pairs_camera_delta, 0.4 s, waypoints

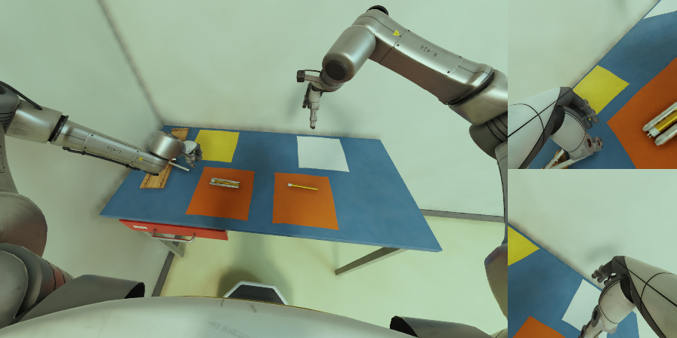R 190 -190 584, 0 64 77, 10 -76 64, 104, tips 9 -10 133, 25 112 135, 6 113 135, -11 113 131. L -268 -30 778, -9 62 78, -21 75 -63, 24, tips 15 -30 134, 25 -71 135, 7 -71 135, -11 -72 131. Base. Head 6 50. Camera 794, 0 -64 -77

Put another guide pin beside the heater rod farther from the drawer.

R: position x=+0 y=+0 z=+0 | L: position x=-89 y=-15 z=+27 rotation rx=+0.6 ry=+0.6 rz=+8.1 grip=+1 thumb thumb_x=+0 thumb_y=+0 thumb_z=+0 index index_x=+0 index_y=-1 index_z=+0 middle middle_x=+0 middle_y=+0 middle_z=+1 ring ring_x=+0 ring_y=+0 ring_z=+0 | base forward=+0 left=+0 turn_left=+0.0 | head pan=+0.1 tilt=+0.0
